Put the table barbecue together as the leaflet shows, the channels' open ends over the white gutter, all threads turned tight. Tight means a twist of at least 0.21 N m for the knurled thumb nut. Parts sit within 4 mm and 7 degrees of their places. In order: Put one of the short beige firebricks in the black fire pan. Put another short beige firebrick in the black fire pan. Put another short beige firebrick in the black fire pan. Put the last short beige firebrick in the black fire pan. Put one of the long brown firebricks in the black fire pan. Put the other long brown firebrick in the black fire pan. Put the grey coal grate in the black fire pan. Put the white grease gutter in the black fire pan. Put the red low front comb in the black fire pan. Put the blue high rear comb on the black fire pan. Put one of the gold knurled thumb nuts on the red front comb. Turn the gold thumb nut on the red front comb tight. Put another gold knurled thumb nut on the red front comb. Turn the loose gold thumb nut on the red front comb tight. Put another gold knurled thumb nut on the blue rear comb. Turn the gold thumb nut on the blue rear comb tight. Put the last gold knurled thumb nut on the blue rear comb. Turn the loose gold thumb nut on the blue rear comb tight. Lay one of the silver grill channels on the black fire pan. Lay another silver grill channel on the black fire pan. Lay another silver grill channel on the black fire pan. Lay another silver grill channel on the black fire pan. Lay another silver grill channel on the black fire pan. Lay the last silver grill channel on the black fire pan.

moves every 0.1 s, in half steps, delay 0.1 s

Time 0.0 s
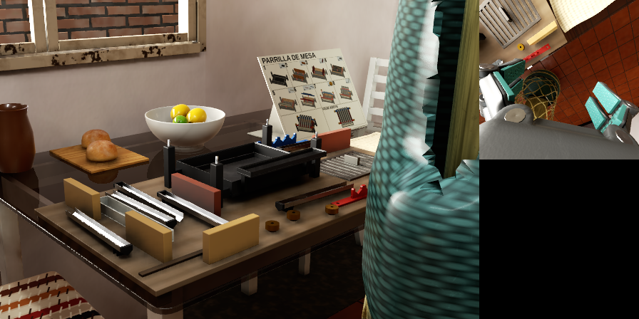C517 R632551592500600501600500491112e661409511

hold
B499500503
B497500510
B495500520
R496500500 B492500530
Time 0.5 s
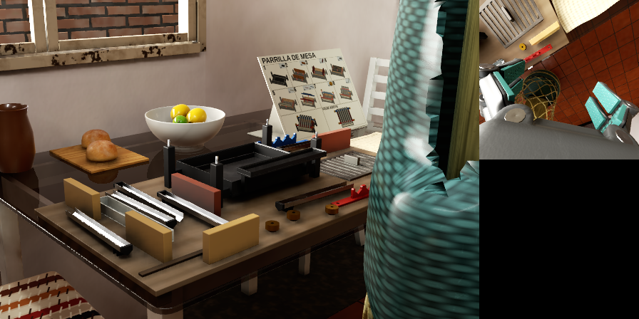C517 R629551592500600501600500493112e660409511

R496500500 B489500539
B487499548
R498498498 B485499556
B483499563
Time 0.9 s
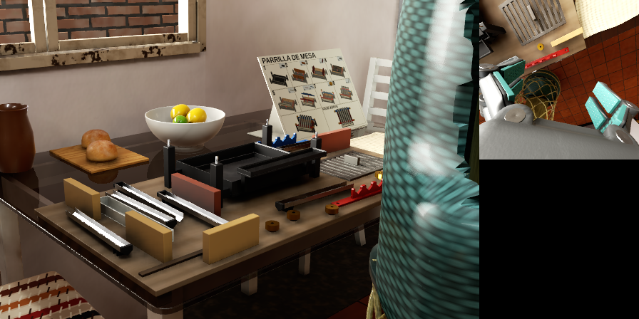C517 R609551590500600501600500506112e651409513

B481499569
R498498500 B480499574
B479498577
R498500500 B478498580
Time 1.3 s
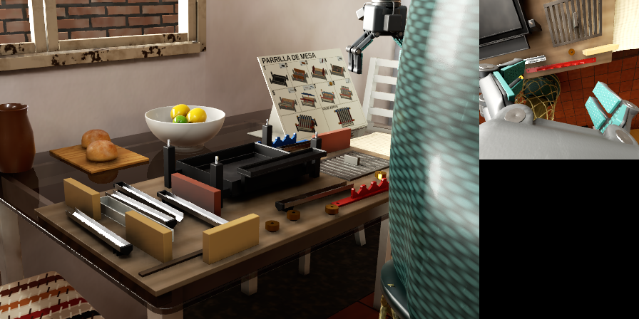C517 R576551581500600501596500527112e634409515

B478498579
B478498579
B478498578
B479498575
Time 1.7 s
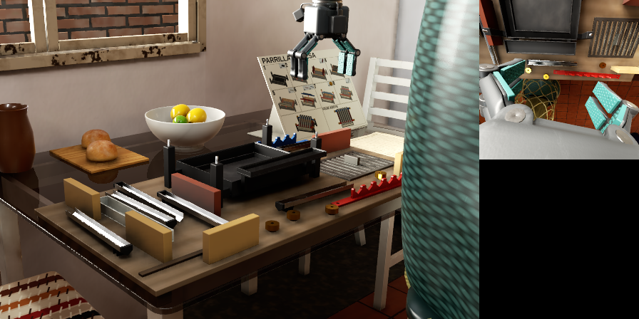C517 R538551559500600501586500552112e609409511

B480499571
B482499565
R502500500 B484499560
B486499553
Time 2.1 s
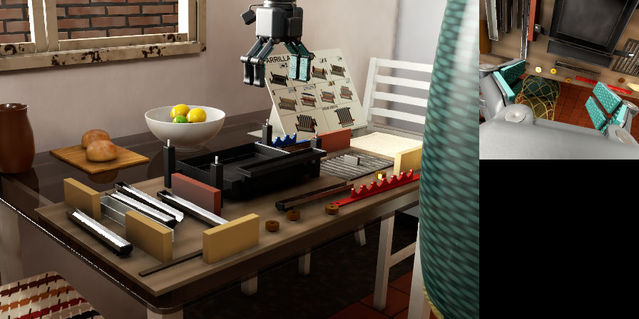C517 R517551540500600501575500566112e597409506

R502500500 B488499544
B490499535
R502500502 B493499525
B496500515
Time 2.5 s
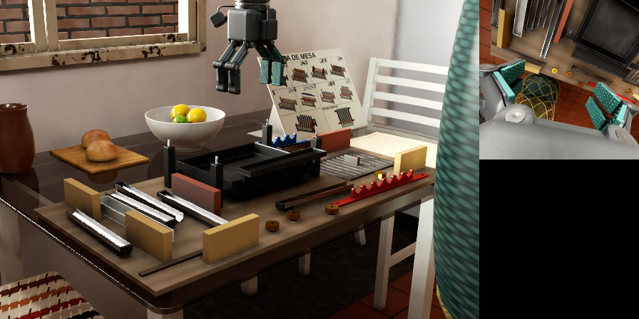C517 R505551524500600501566500575112e588409500

R502500504
R502500502
hold
hold
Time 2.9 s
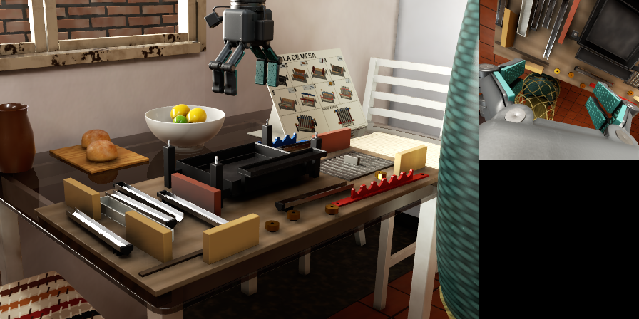C517 R503551522500600501565500576112e586409499

R498502498500498500460
R498510490500488500460
R497524478500474500460
R494540464500456500460
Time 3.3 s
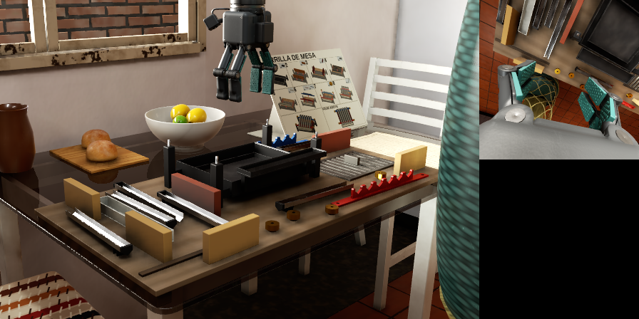C517 R503553521500600501560500580076e586409499

R492552454500442500460
R491566445500430500472
R489576441500424500500
R489582437500422500500
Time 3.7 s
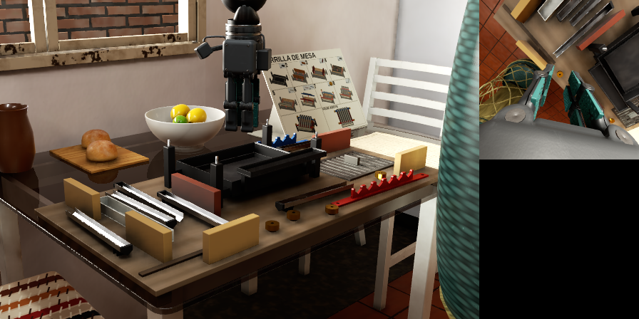C517 R501566510500600501518499598030e580414505

R489582439498424500500
R491582441498428500500e439552527
R493582446500432500500e435552517
R494574452500440500500e440548505
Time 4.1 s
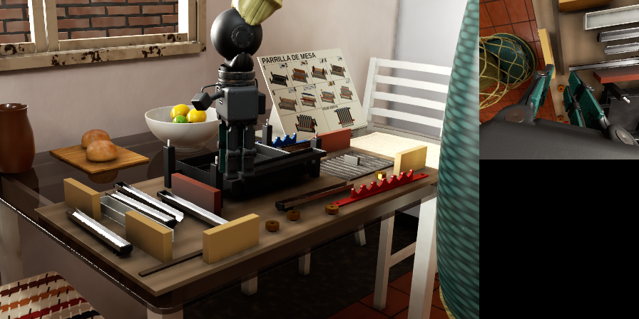C517 R499584497501600500462500592030e566424511

R494562460500450502500
R495546472500464502500
R497530482500476500500
R498514490500488500500
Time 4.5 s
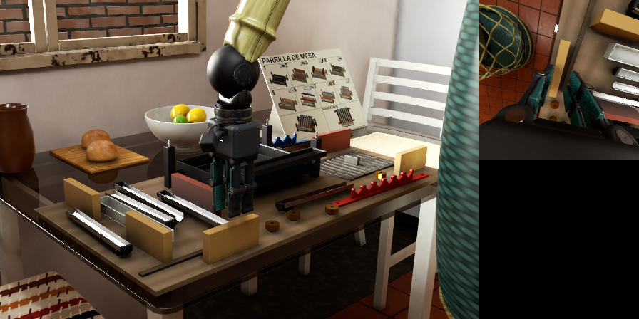C517 R498596490501600501433500575030e555433510

hold
hold
hold
R500510500498500502500
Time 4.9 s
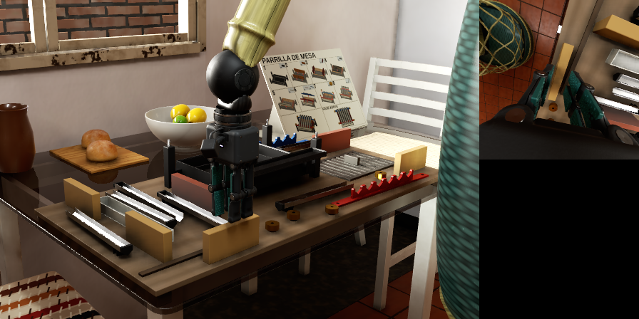C517 R498597489501600501431500572030e553435510

R500522498
R500526498
R498522500
R500516500
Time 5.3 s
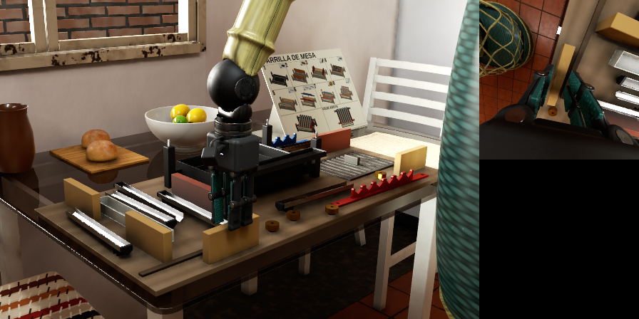C517 R498602489500600500431500572030e550437510

R500512500
hold
hold
hold
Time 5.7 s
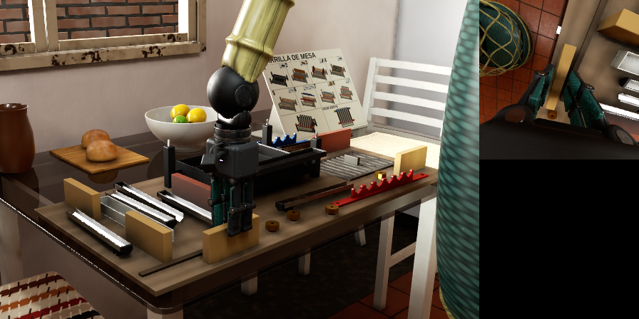C517 R497604489500600500431500572030e548438509

hold
R500500500500500500470
hold
hold
hold
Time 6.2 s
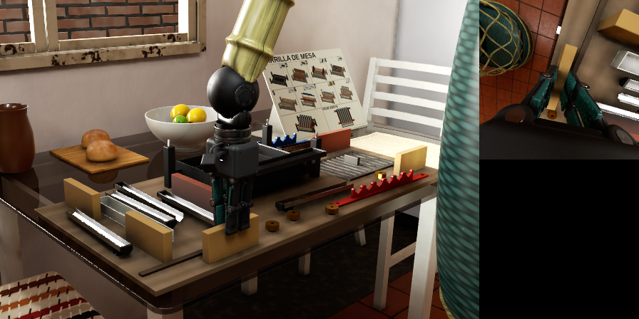C517 R497604489500600500431500572018e548438509

R502492498
R502478498
R501464514
R504456542
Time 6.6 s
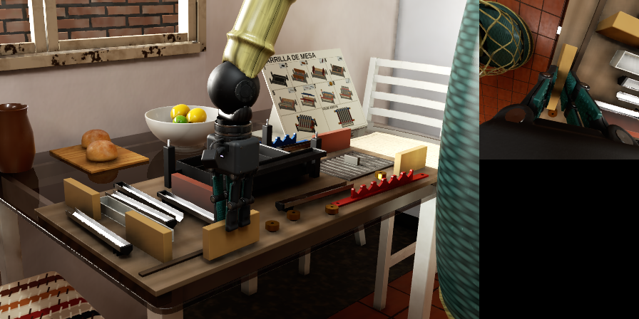C517 R498600490500600500431500572018e552436510

R509452567498502498500
R510448579496502496500
R510444581e582496582
R508444580498500498500e581496570
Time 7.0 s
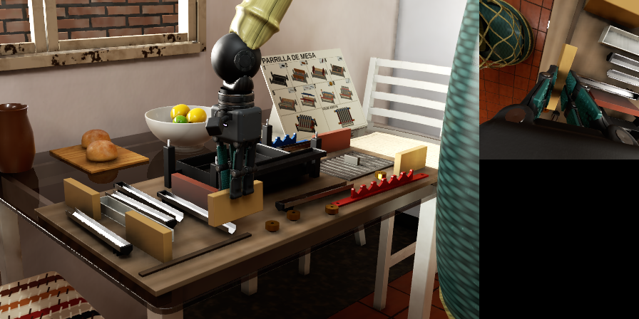C517 R500591504501600498431502573018e563434522

R508444582498500498500e577498560
R510444583498502498500e574500552
R510448585498502498500e570502547
R510456587498500496500e562510545
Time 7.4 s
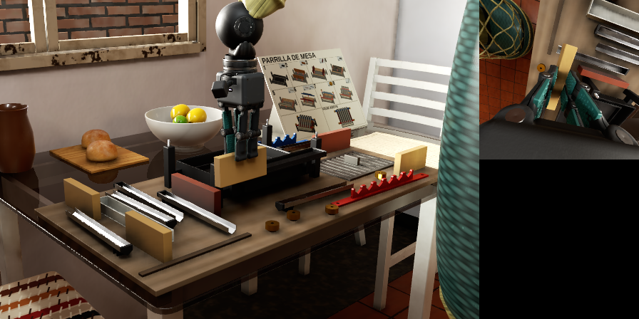C517 R502578522503600497432504573018e581434536

R510462591498500496500
R510464593498502498500
R509468595498502498500
R511476595498500496500
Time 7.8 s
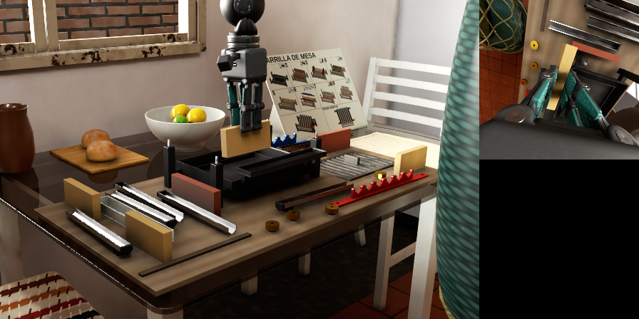C517 R504570542505600494433507574018e594436546

R510504583498500496500
R505548560
R502574538e480546531
R501576520500500500500e477544525
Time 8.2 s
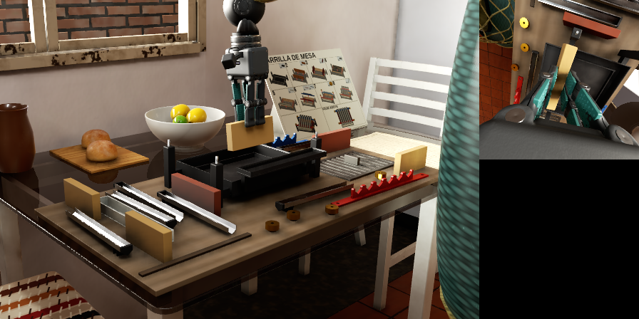C517 R506575558507599493433510574018e598442553

R502560508e477532515
R500542502e482520509
R500524498
R500510498
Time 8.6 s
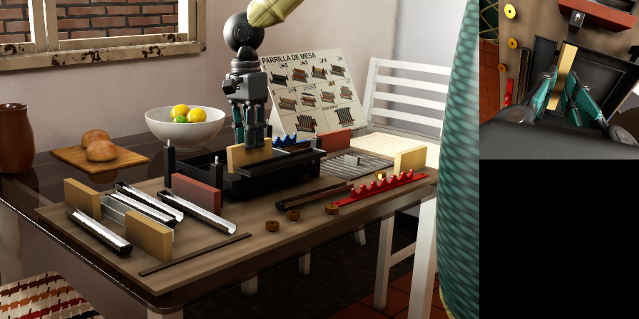C517 R506587560507599493433510573018e594450557

hold
hold
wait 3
R500496498
hold
